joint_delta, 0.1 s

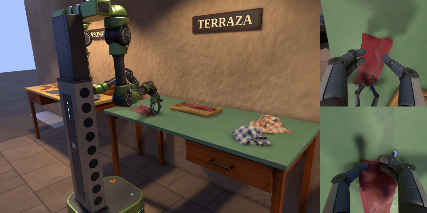R joints -21 -6 105 -14 -61 -158, 470 -92 817, 0 0 -100, -100 -4 0, 25, tips 0 -22 146, 12 20 146, -12 21 146. L joints -16 -8 121 -15 -76 -159, 457 142 903, 0 1 -100, 99 11 0, 37, tips 0 28 146, 12 -27 147, -12 -26 146. Torso joints 660. Base. Camera -743 -1417 1355, 67 70 -26, 72 -70 -4

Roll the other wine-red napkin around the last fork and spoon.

R496494502497501504492t500505500i500496500m500496500 L500500500500499500501t500501500i500500500m500500500 B500500500
